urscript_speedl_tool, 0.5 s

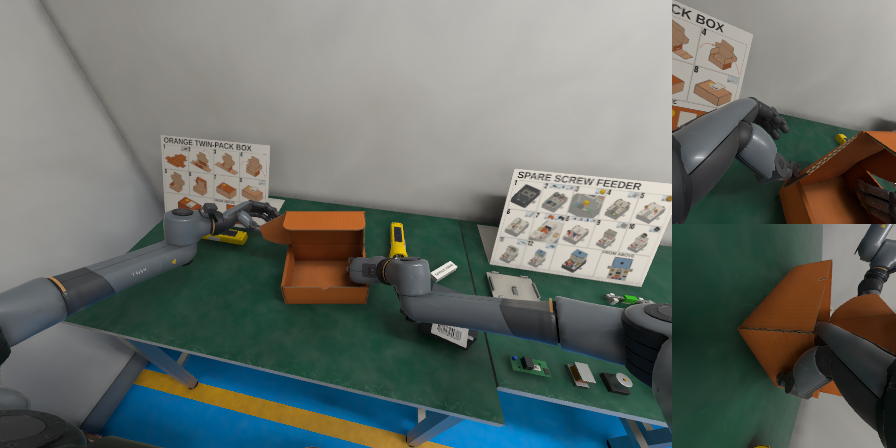R 82 608 448, 11 74 67, -99 7 9, 4, tips 13 38 121, 24 57 123, 6 59 123, -14 59 121. L -185 488 529, 85 53 -1, -2 2 -100, 49, tips 17 -14 123, 27 -80 125, 6 -80 125, -16 -80 121. Base. Head 9 43. Camera 1443, 0 68 73, 100 0 0

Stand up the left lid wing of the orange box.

speedl(in_tool([0.000, 0.000, 0.000, 0.00, 0.00, 0.00]), a=5) # right
rq_move(255) # right
set_thumb([0.000, 0.000, 0.000]) # right
set_index([0.000, 0.000, 0.000]) # right
set_middle([0.000, 0.000, 0.000]) # right
set_ring([0.000, 0.000, 0.000]) # right
speedl(in_tool([0.050, 0.038, 0.075, -0.05, 0.00, -0.09]), a=5) # left
rq_move(119) # left
set_thumb([0.001, 0.002, -0.001]) # left
set_index([0.000, 0.000, 0.000]) # left
set_middle([0.000, 0.000, 0.000]) # left
set_ring([0.000, 0.000, 0.000]) # left
set_base([0.000, 0.000, 0.000])
set_head([0.00, 0.00])
